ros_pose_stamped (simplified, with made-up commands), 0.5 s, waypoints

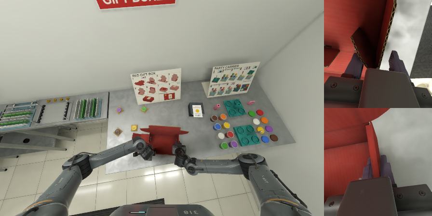R 319 -128 891, 56 -4 -82, -7 -100 0, 13. L 239 92 896, -2 0 -100, -100 7 2, 51. Base. Head 0 66. Camera 220 0 1808, 41 0 -91, 0 -100 0
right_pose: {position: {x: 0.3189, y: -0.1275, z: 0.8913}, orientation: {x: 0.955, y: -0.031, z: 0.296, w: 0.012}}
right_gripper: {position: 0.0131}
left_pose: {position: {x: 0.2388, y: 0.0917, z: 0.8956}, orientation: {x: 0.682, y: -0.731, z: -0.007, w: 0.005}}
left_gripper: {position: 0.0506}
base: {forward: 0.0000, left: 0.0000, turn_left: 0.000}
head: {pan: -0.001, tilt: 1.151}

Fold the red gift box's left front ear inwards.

right_pose: {position: {x: 0.3180, y: -0.1277, z: 0.8878}, orientation: {x: 0.953, y: -0.031, z: 0.302, w: 0.012}}
right_gripper: {position: 0.0042}
left_pose: {position: {x: 0.2382, y: 0.0690, z: 0.8954}, orientation: {x: 0.681, y: -0.732, z: -0.008, w: 0.005}}
left_gripper: {position: 0.0137}
base: {forward: 0.0000, left: 0.0001, turn_left: 0.000}
